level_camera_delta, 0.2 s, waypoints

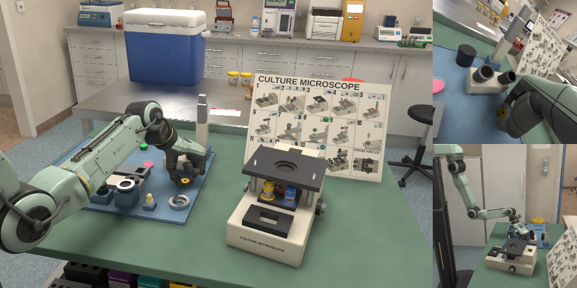R -74 533 822, 0 100 0, 78 0 62, 9, tips 20 35 148, 21 75 150, 8 52 86, -13 48 76. Camera 561, 1 45 89, 100 -3 0

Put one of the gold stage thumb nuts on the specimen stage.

R500486500500500500491t500509498i502490497m500500496r500500498
